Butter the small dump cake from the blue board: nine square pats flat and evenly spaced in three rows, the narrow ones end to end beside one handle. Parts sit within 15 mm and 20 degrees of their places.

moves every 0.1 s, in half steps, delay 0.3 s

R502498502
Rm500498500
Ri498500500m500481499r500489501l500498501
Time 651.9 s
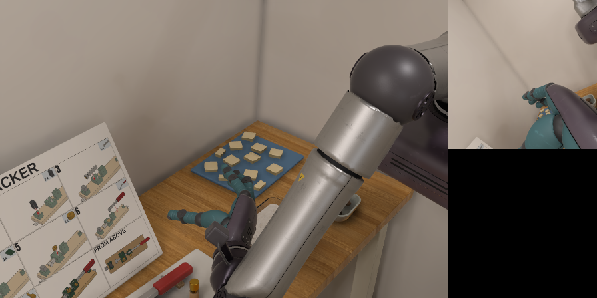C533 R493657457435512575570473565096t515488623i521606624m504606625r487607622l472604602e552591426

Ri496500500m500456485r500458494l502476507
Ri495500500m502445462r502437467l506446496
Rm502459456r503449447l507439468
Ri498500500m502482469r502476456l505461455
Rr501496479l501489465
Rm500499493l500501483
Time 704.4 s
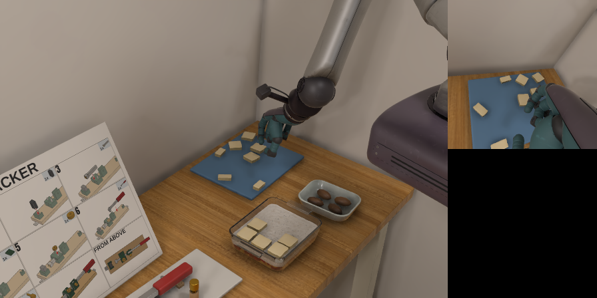C533 R526710573472595485481510598022t517521607i517573608m506543574r490540566l479539559e576577568

R483506629509542504500
R484516625509542504500e462542496
R484540608509542504500e459566501
R489570585507538503500e463592507
R494582555507532503500
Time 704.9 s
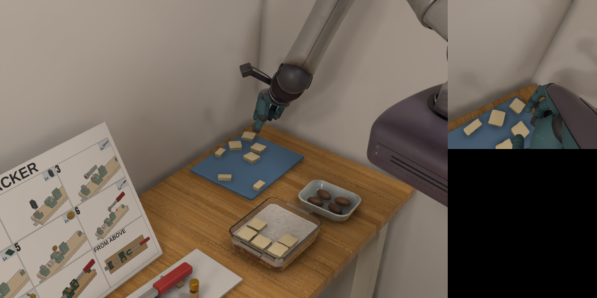C533 R522711601467594499510504599022t517521607i517573608m506543574r490540566l479539559e572580567

R498574529504522501500
R500550510504514501500
hold
hold
hold
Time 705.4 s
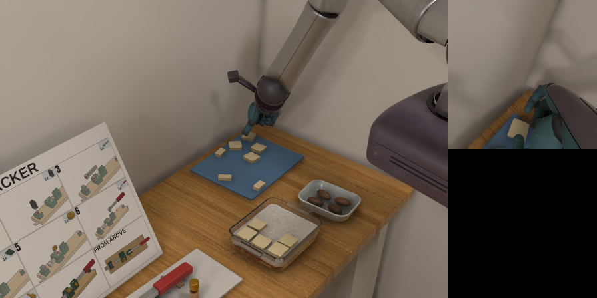C533 R519723616466594511532501595022t517521607i517573608m506543574r490540566l479539559e564596568

hold
R502508498500496500500
R503518497
R504522499500494500500
R504520499500494500500
hold
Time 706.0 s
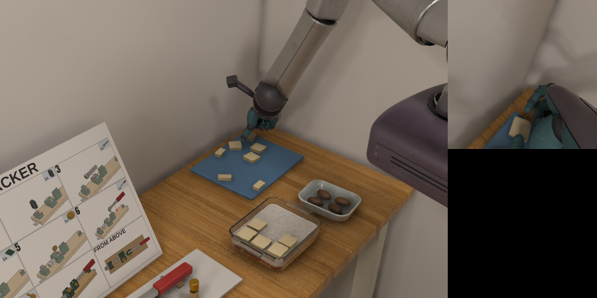C533 R519727617467593512535500594022t517521607i517573608m506543574r490540566l479539559e563600567

R502506500
hold
Rt500505500i500495500
hold
Ri500495500
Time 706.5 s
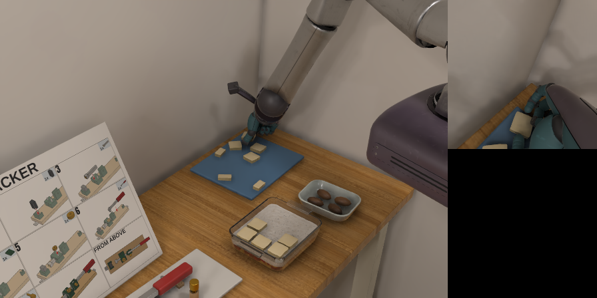C533 R520731616466594511531500595022t517521607i517573608m506543574r490540566l479539559e564603568

Ri500495500
Rt500498499i500499499
Rt500499499i500499499m500500498r500501498l500500499
Rt500500499m500500497r500500497l500500497
Rt500502500i500497500m500500497
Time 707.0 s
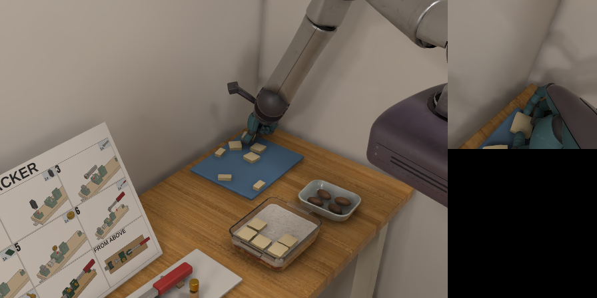C533 R519731617466594511531500595015t517525607i517568608m506543574r490540566l479539559e564603568

Rm500500497r500500497
Rr500501498l500501498
Rt500502499m500500498
Rr500501499
hold
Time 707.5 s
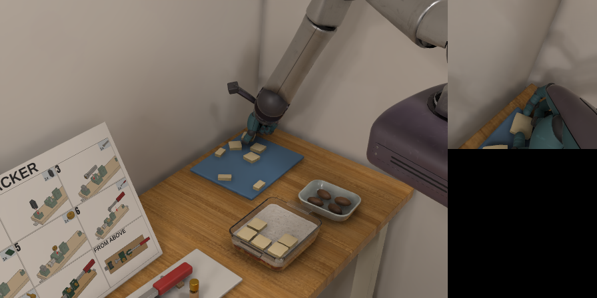C533 R520731617466594511531500595015t517524607i517567608m506543570r490540563l478539557e564603568

R502490500
R502474498
R502448491
R505418478500502500500
R508404453498504500500
R509410422498508500500
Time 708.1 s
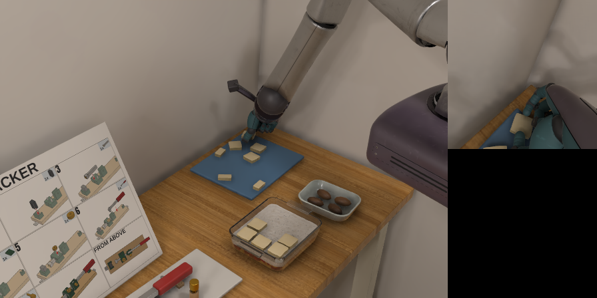C533 R519728616466593511531500595015t517525606i517567608m506543569r490541561l478540555e564602568

R510436393496510501500
R513464376496512501500
R515484367496512501500
R514496363496512501500
R513498361496512499500
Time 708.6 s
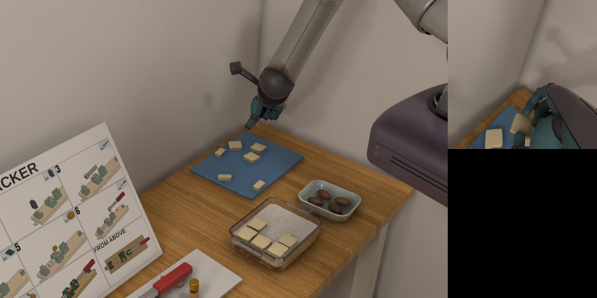C533 R521712603466593512536501593015t517525606i517567608m506543569r490541561l478540555e564584564

R513500361496512499500e466506479
R513500361496512499500e464510477
R516500363494512501500e462514476
R516500365494512501500
R514498363496512501500
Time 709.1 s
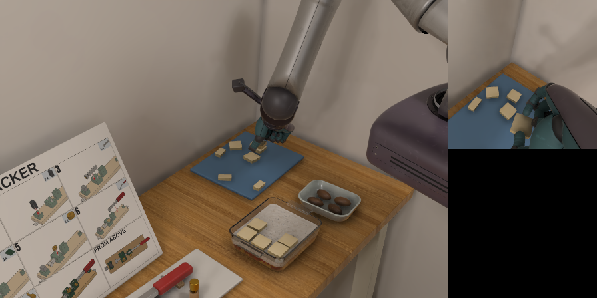C533 R523711574467594512544504590015t517525606i517567608m506543569r490541561l478540555e558581559

R514500363496512501500
R516500363496514501500
R516498365496514501500
R516498363496512499500
R515508369496512499500
